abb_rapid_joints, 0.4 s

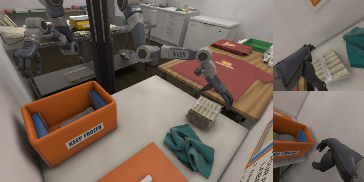R joints 38 -5 -34 131 1 -73 -4, 438 -203 253, 30 0 -96, 96 -1 30, 46, tips 15 17 124, 24 77 125, 6 77 125, -10 40 66, -22 39 59. L joints 37 42 25 60 -9 -64 -14, 470 644 139, -1 -1 -100, -69 -73 1, 96, tips 15 36 107, 21 -130 107, 4 -130 108, -12 -130 105, -31 -125 84. Torso joints 696. Base. Camera 977 235 597, -78 5 -62, 2 100 5
T_ROB_R: MoveAbsJ [37.8,-4.5,-34.1,131.2,1.3,-73.3,-4.4], vmax, fine, tool0;
T_ROB_R: g_MoveTo 45.6;
T_ROB_R: Set_thumb [15.2,16.5,124.3];
T_ROB_R: Set_index [23.8,77.2,125.3];
T_ROB_R: Set_middle [6.4,77.0,125.2];
T_ROB_R: Set_ring [-10.0,40.0,66.1];
T_ROB_R: Set_little [-21.7,39.5,59.0];
T_ROB_L: MoveAbsJ [37.2,42.4,25.0,59.8,-8.8,-63.6,-13.5], vmax, fine, tool0;
T_ROB_L: g_MoveTo 96.0;
T_ROB_L: Set_thumb [15.5,36.0,106.7];
T_ROB_L: Set_index [20.9,-129.7,106.9];
T_ROB_L: Set_middle [3.8,-129.9,108.2];
T_ROB_L: Set_ring [-12.3,-130.1,104.9];
T_ROB_L: Set_little [-30.7,-124.6,83.9];
Set_torso [696.5];
Set_base [0.0,0.0,0.0];

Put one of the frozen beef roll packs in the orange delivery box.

T_ROB_R: Set_thumb [15.1,16.2,124.5];
T_ROB_R: Set_index [23.6,77.4,125.1];
T_ROB_R: Set_middle [6.5,77.5,125.4];
T_ROB_R: Set_ring [-10.0,40.2,65.6];
T_ROB_R: Set_little [-21.3,39.7,58.3];
T_ROB_L: MoveAbsJ [37.1,40.7,25.1,55.8,-8.6,-57.9,-12.9], vmax, fine, tool0;
T_ROB_L: Set_thumb [15.5,36.2,106.5];
T_ROB_L: Set_index [20.6,-129.7,107.2];
T_ROB_L: Set_middle [3.7,-130.0,108.1];
T_ROB_L: Set_ring [-12.1,-130.8,104.5];
T_ROB_L: Set_little [-30.4,-125.1,82.8];
